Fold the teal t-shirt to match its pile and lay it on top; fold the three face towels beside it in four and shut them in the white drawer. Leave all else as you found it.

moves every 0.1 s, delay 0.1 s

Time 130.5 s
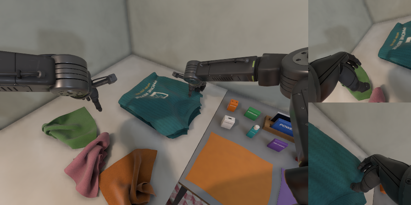C546 R550619384500600500559500581041t513512605i518566605m503566605r490567602l477569592e585544314 L453586335508600504548500413053t513493604i518427605m503428605r490428602l477426591e400517273 E488546

hold
hold
R500500499500500499500
Ri500500501
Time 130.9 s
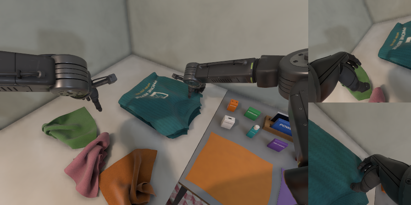C546 R550621384500600500559500581041t513512605i518567605m503566605r490567602l477569592e585545315 L453586335508600504548500413053t513493604i518427605m503428605r490428602l477426591e400517273 E488546

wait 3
R500500499
R500501499
Ri500500499
hold
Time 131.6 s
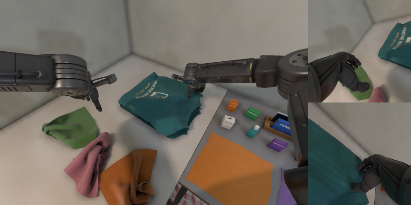C546 R550621384501600500559500581041t513512605i518567606m503566605r490567602l477569592e585546315 L453586335508600504548500413053t513493604i518427605m503428605r490428602l477426591e400517273 E488546

hold
R500500499
R500501499
hold
hold
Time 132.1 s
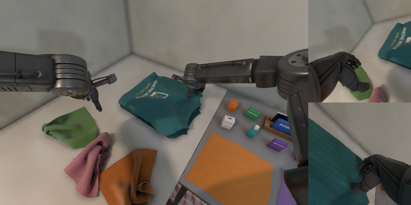C546 R550622384501600500559499581041t513512605i518567605m503566605r490567602l477569592e584546315 L453586335508600504548500413053t513493604i518427605m503428605r490428602l477426591e400517273 E488546

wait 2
Ri500500501
Rt500502500i500498501m500498500r500498500l500497500
Rt500505500i500495500m500495500r500495500l500494500
R500501499i500495500m500495500r500495500
Rt500505500i500494500m500495500r500495500l500495500
Rt500504500m500495500r500495500l500495500
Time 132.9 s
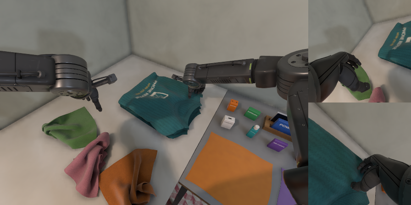C546 R550622384501600500559499581035t513516605i518565606m503562605r490563602l477564592e584546315 L453586335508600504548500413053t513493604i518427605m503428605r490428602l477426591e400517273 E488546

Rt500504500i500493500m500495500r500495500l500495500
R499501498t500504500i500492499m500495500r500495500l500495500
Rt499504500i500492499m500495500r500495500l500495500
Rt499505500i500492499m500495500r500495500l500495500
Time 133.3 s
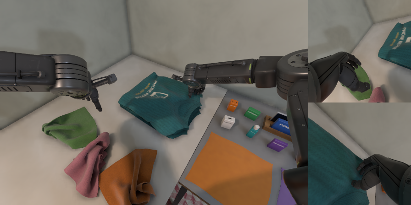C546 R550622384501600501559499581026t513520605i518562606m503556605r490557602l477558592e584546315 L453586335508600504548500413053t513493604i518427605m503428605r490428602l477426591e400517273 E488546

Rt500505500m500495500r500494500l500495500
Rt500505500i500493500m500495500r500494500l500495500
Rt500505500i500499500m500495500r500494500l500495500
Rt500506500m500495500r500494500l500495500
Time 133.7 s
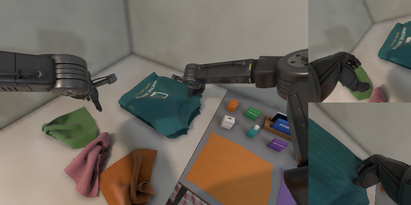C546 R550622384501600501559499581016t513525605i518558606m503550605r490550602l477552592e584546315 L453586335508600504548500413053t513493604i518427605m503428605r490428602l477426591e400517273 E488546

R500502498t500506500m500494500r500494500l500495500
Rt500506499m500494499r500494500l500495500
R500501499t500507499m500494499r500494500l500495500
Rt500507499m500493499r500495499l501495500
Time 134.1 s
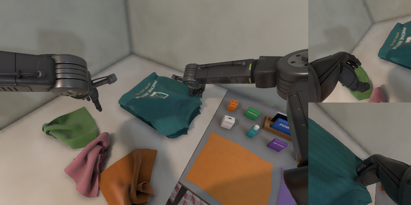C546 R550622384501600501559499581008t512530605i518558606m503545606r489543603l476545592e584546315 L453586335508600504548500413053t513493604i518427605m503428605r490428602l477426591e401517273 E488546

Rt500506500l501496500
Rt500507500
Rt500509499m501497499
R500502498t502515494i500492498m501493496r500503500l500503500
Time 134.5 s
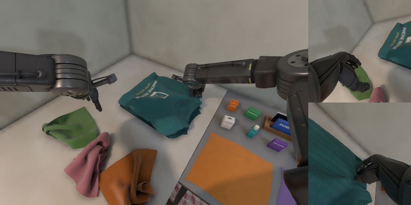C546 R550622384501600500559499581005t512533606i518558606m502543607r489538602l477540592e584546315 L453586335508600504548500413053t513493604i518427605m503428605r490428602l477426591e401517273 E488546

Rt503528488i499485496m502489494r500501500l500501500
Rt504536481i499480493m502486492
R499501499t503532483i499485495
hold
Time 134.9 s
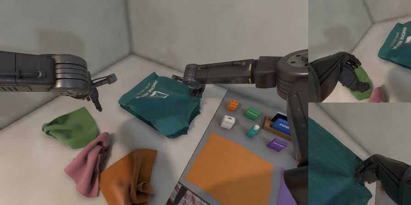C546 R550622384501600500559499581000t515539605i517551604m505544608r489540602l477541592e584546315 L453586335508600504548500413053t513493604i518427605m503428605r490428602l477426591e400517273 E488546

hold
Rt502530483
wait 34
R499498499
R497493499
R495487498
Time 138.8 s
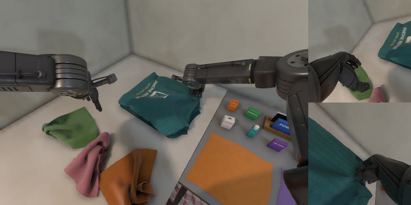C546 R550622384501600500559499581000t515540605i516552605m503543607r489539602l477541592e584546315 L453586335508600504548500413053t513493604i518427605m503428605r490428602l477426591e401517273 E488546

R493481498
R492478497
R491477497500500501500
R491477498
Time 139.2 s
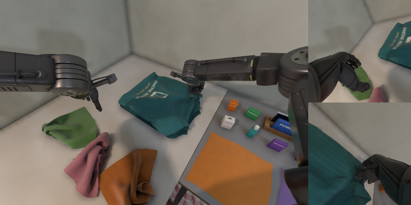C546 R548617384501600500559499581000t515541604i516553605m503541606r489539602l477541592e584544315 L453586335508600504548500413053t513493604i518427605m503428605r490428602l477426591e400517273 E488546

R492477498
R492477498
R492477498e495488500
R493481498
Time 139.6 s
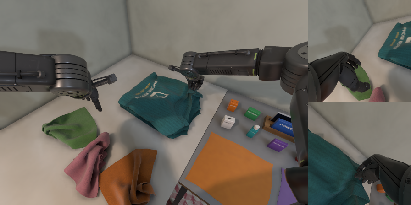C546 R545609383500600500559500581000t515541604i516553605m503540606r489539602l477541592e584541314 L453586335508600504548500413053t513493604i518427605m503428605r490428602l477426591e400517273 E488546

R494485498
R496491498
hold
hold
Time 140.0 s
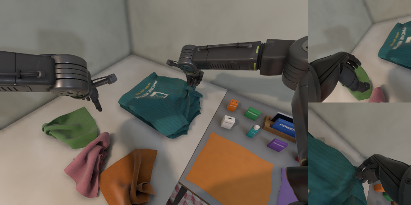C546 R543604383500600500559500581000t515541604i516553605m503540606r489539602l477541592e583538314 L453586335508600504548500413053t513493604i518427605m503428605r490428602l477426591e401517273 E488546

hold
hold
R497495498
R493491497e493492501
R488485496e488485501
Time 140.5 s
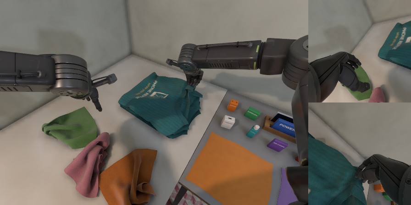C546 R542603383500600500559500581000t515541604i516553605m503540606r489539602l477541592e583537314 L453586335508600504548500413053t513493604i518427605m503428605r490428602l477426591e400517273 E488546

R484482496500499500500e487484501
R481480495e486486502
R479480495e485485501
R479481494500499500500e482483501
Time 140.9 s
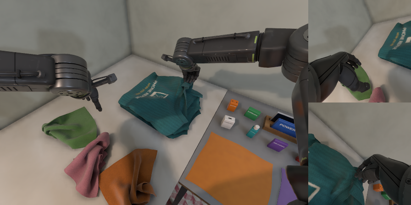C546 R537597382500600500558500581000t515541604i516553605m503540606r489539602l477541592e580532314 L453586335508600504549500413053t513493604i518427605m503428605r490428602l477426591e401517273 E488546

R478482494500498500500e482483500
R478483493500498500500e481483500
R478484493500498500500e480483499
R477485492500498500500e481485499
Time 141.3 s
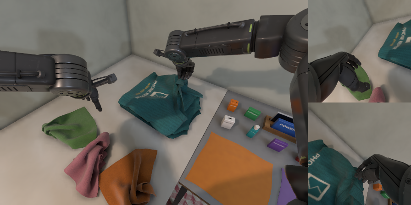C546 R529592380500600500557500583000t516541604i516553605m503540606r489539602l477541592e574526314 L453586335508600504549500413053t513493604i518427605m503428605r490428602l477426591e401517273 E488546

R476487492500497500500
R476488491500497500500m501490494
R476489491500497500500e482491500
R479491492500497500500e482489499
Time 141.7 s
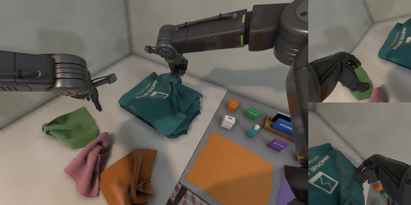C546 R521587378500600500554500584000t516541604i516553605m504539606r489539602l477541592e569522314 L453585335508600504549500413053t513493604i518427605m503428605r490428602l477426591e401517273 E488546

R483493493500497500500e484489498
R490496495
hold
hold
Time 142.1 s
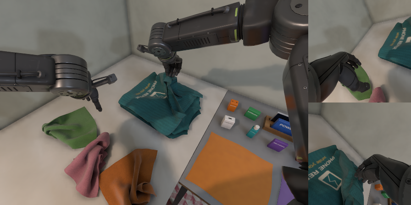C546 R516586376500600500552500586000t516542604i516553605m504539606r489539602l477541592e564518313 L454586335508600504548500413053t513493604i518427605m503428605r490428602l477426591e401517273 E488546

hold
hold
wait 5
R503502500500501501500
R507506501499502501500
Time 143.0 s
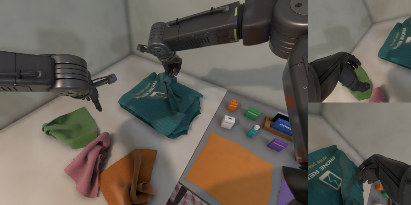C546 R516586376500600500551500586000t516542604i516553605m504539606r489539602l477541592e564518313 L453586335508600504549500413053t513493604i518427605m503428605r490428602l477426591e401517273 E488546

R512510502498503501500
R516513502497503502500
R519516503497503502500
R520517503496503503500
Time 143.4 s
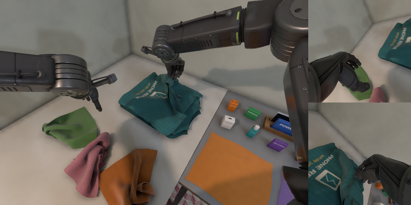C546 R520589377498600497554503584000t516542604i516553605m504539606r489539602l477541592e565520314 L453586335508600504548500413053t513493604i518427605m503428605r490428602l477426591e401517273 E488546

R520517503496503502500
R520516503497503502500
R520516504497503502500
R520516504497503503500e509509501
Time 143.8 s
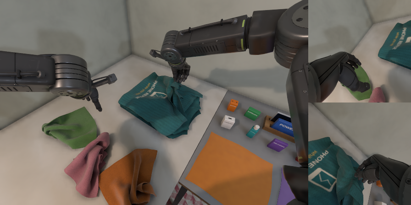C546 R526595378495600493557508582000t516542604i516553605m504539606r489539602l477541592e570524314 L453586335508600504548500413053t513493604i518427605m503428605r490428602l477426591e401517273 E488546

R520516504497502503500
R520517503497501502500
R520517503497501502500
R520516504497500502500e513517502
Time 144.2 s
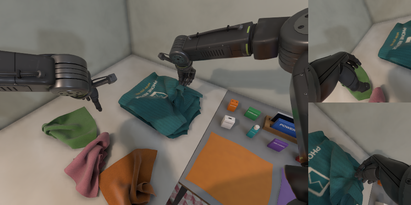C546 R533601380492599489558513580000t516542604i516553605m504539606r489539602l477541592e574527315 L453586335508600504548500413053t513493604i518427605m503428605r490428602l477426591e401517273 E488546

R520516504497500503500e515519501
R520516504497500502500e514520501
R520516504497500502500e511518501
R520515504497500502500
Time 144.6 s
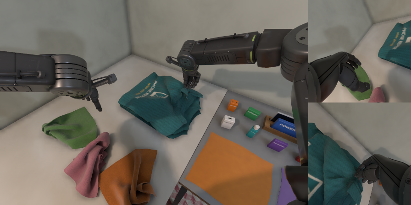C546 R540607381489598486558518580000t516542604i516553605m504539606r489539602l477541592e578532315 L453586335508600504548500413053t513493604i518427605m503428605r490428602l477426591e400517273 E488546

R520516504497500502500
R520515504497500502500e510519500
R520516504497500502500
R520515504498500502500
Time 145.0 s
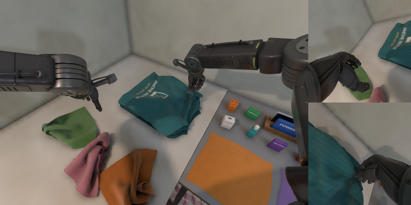C546 R546612383487597482557522579000t516542604i516553605m504539606r489539602l477541592e582537315 L453586335508600504548500413053t513493604i518427605m503428605r490428602l477426591e401517273 E488546

R517512504498500502500
R513509502
R508505501499500501500
hold
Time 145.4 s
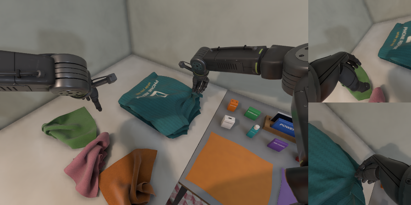C546 R552616384485597479557526578000t516542604i516553605m504539606r489539602l477541592e585542314 L453585335508600504548500413053t513493604i518427605m503428605r490428602l477426591e400517273 E488546

hold
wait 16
Rt501527485m500491495r500501501l500501500
R500500499501500500500t499513493i501492497m499501498r499508502l498506501
R500500498501500499500t497486501i501505500m499516501r499519502l498517502
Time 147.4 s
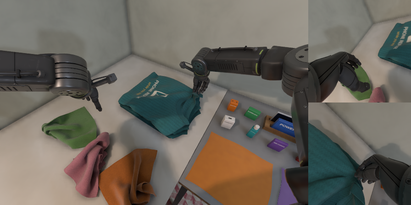C546 R552617384485597479557526578000t516542604i517553605m504539606r489540602l477542592e585542314 L453585335508600504548500413053t513493604i518427605m503428605r490428602l477426591e400517273 E488546

R500500498502500499500t496472501i501513500m499528502r499526499l499523501
R499499497502500499500t496472501i500514500m500524501r500519499
R499499497502500499500t498479499m501511498r501510499l502512498
R499499497502500498500i500503500m500505498r501504499
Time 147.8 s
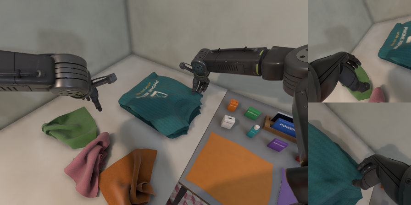C546 R552617384486597481557524579035t513517605i518566605m503564606r488565603l475564593e585542314 L453585335508600504548500413053t513493604i518427605m503428605r490428602l477426591e400517273 E488546

R500500498502500498500t500496500l501504499e501504500
R500500498e502507500
R500500498e502507500
hold
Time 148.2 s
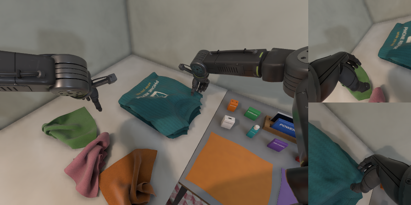C546 R552617384487598483557521579044t512511605i518568605m503567605r489568602l477569592e586543314 L453586335508600504548500413053t513493604i518427605m503428605r490428602l477426591e400517273 E488546

R500499499501500500500
hold
hold
hold
R500491498501500499500
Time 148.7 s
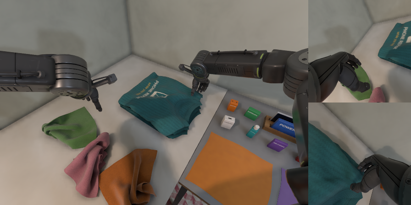C546 R552617384487598484557521579044t513511605i518567605m503568605r489568602l477569592e587544314 L453586335508600504548500413053t513493604i518427605m503428605r490428602l477426591e400517273 E488546

R500482498502499498500
R500469497503498497500
R501460497504497497500
R503457497505496496500
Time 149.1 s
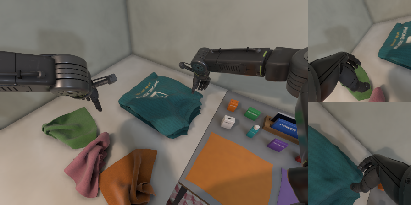C546 R552613384489598485557518580044t513511605i518567605m503568605r489568602l477569592e588542313 L453586335508600504548500413053t513493604i518427605m503428605r490428602l477426591e400517273 E488546

R504458497505495496500
R506460497505494496500e509483490
R508461497505492497500e511483488
R511463496505490497500
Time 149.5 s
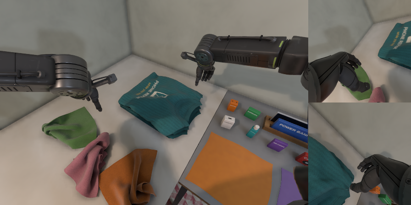C546 R554599383494599491553511584044t513511605i518567605m503568605r489568602l477569592e592536309 L453586335508600504548500413053t513493604i518427605m503428605r490428602l477426591e400517273 E488546

R513464496506488497500
R515466495506486497500
R518467496506485497500
R520468495506483498500
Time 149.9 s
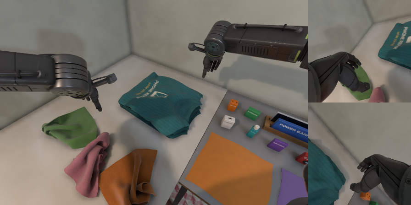C546 R558587382499600497542503591044t513511605i518567605m503568605r489568602l477569592e598532304 L453586335508600504548500413053t513493604i518427605m503428605r490428602l477426591e400517273 E488546

R523470495506482498500
R525472494506480499500
R526475495505479499500
R523480495505481499500
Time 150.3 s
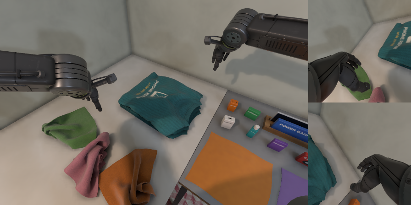C546 R566576381501600504522496597044t513511605i518567605m503568605r489568602l477569592e606533296 L453586335508600504548500413053t513493604i518427605m503428605r490428602l477426591e400517273 E488546

R519485496504485499500
R511491497
R505495498501496500500
hold
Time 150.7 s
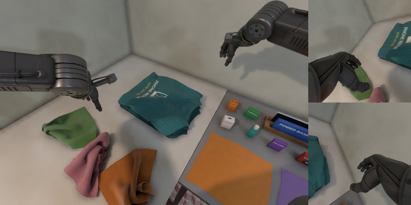C546 R572571381501600509503491600044t513511605i518567605m503568605r489568602l477569592e612535290 L453585335508600504548500413053t513493604i518427605m503428605r490428602l477426591e400517273 E488546

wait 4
R499499498
hold
hold
hold
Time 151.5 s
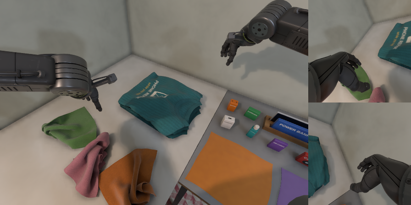C546 R573571380500600509502491600044t513511605i518567605m503568605r489568602l477569592e613536289 L453586335508600504548500413053t513493604i518427605m503428605r490428602l477426591e400517273 E488546

L506500499500503500500t500495500i500506500m500505500r500505500l500505500
L513500500500506501500
L523500502499511502500t500498500i500501500m501500500
L530501503499515502500t500491500i500504500m500502500
L535501503499517502500t500499500i500501500e520499516
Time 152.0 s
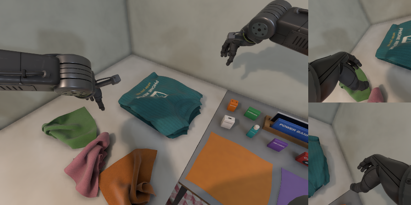C546 R573571380500600509502491600044t513511605i518567605m503568605r489568602l477569592e613536289 L457586335507600503543500410045t513489604i518432605m503431605r490432602l477431592e402517275 E488546

L537502502499517502500t500494500i500505500e521498516
L537503502500517502500t500503500i500499500e522499516
L537504502500518502500
L536505502500518502500i500498500
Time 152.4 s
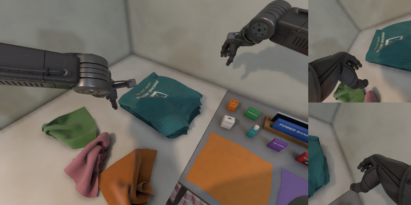C546 R573571380500600509502491600044t513511605i518567605m503568605r489568602l477569592e613536289 L469587336504600501525500403038t513485604i518435605m503433605r490433602l477431592e409517280 E488546

L535506501500518502500
L535506501500518501500
L535506501501518501500e520505513
L534507501501518501500
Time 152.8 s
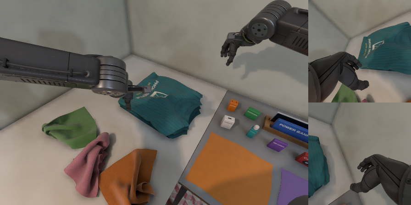C546 R573571380500600509502491600044t513511605i518567605m503568605r489568602l477569592e613536289 L482589337501600500504500400042t513488604i518433605m503433605r490433602l477431592e416518285 E488546

L534508501501518501500
L534509501500518500500
L534510501500518500500
L536513501500519499500e520512513
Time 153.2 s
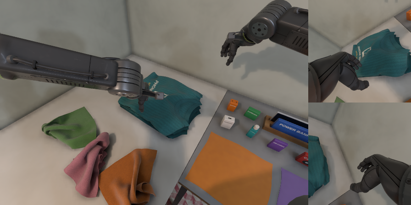C546 R573571380500600509502491600044t513511605i518567605m503568605r489568602l477569592e612536289 L493591338500600500482500402043t513488604i518433605m503433605r490433602l477431592e422520290 E488546

L538517501500520499500
L539522501500521499500
L539528501501522500500
L534533500501519499500
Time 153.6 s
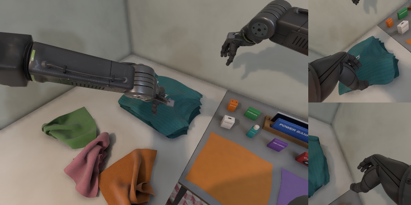C546 R573571380500600509502491600044t513511605i518567605m503568605r489568602l477569592e613536289 L506597339500600499460499408043t513488604i518433605m503433605r490433602l477431592e430525294 E488546

L528536500501516499500
L518539499500510499500e518529511
L509541499
L502538499500502500500e505531507
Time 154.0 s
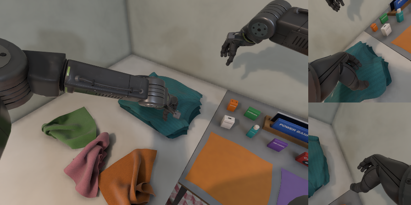C546 R573571380500600509502491600044t513511605i518567605m503568605r489568602l477569592e612536289 L517609339500600500443500418043t513488604i518433605m503433605r490433602l477431592e437534299 E488546

L500531499e498533505
L499520498
hold
hold
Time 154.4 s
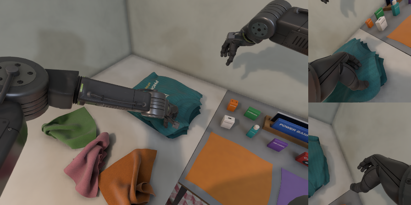C546 R573571380500600509502491600044t513511605i518567605m503568605r489568602l477569592e612536289 L518620339500600500441500419043t513488604i518433605m503433605r490433602l477431592e438544301 E488546

R499499498 L499501499
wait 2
Lr500500499
R499499499
Li500500501
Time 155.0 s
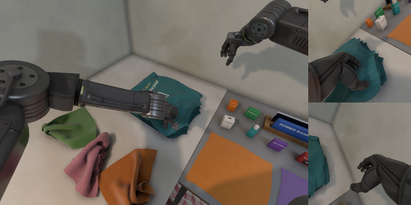C546 R573571380500600509502491600044t513511605i518567605m503568605r489568602l477569592e612536289 L518621339500600500441500419043t513488604i518433605m503433605r490433602l477431592e437545301 E488546

hold
Lr499500500
L499501499m501500501
L499501499500500500500r499499501
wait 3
Li500499499
Lr501500500
Lm500500501
hold
Lm499499500
